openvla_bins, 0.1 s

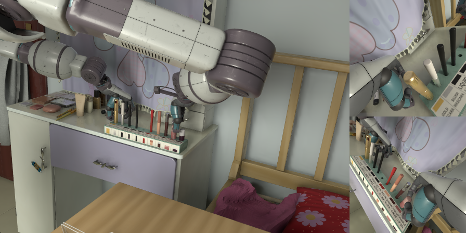R 4 50 1337, -9 93 36, 3 -36 93, 6, tips 25 38 133, 28 74 136, 9 56 78. L -235 13 1527, -7 94 32, -72 18 -67, 18, tips 24 -32 133, 26 -85 135, 9 -54 93. Base. Camera 551, 8 -94 -33

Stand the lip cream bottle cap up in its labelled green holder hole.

128 129 128 128 128 128 0 128 128 128 128 128 128 128 128 128 128 128 128 128 128 128 39 128 128 128 128 128 128 128 128 128 128 128 128
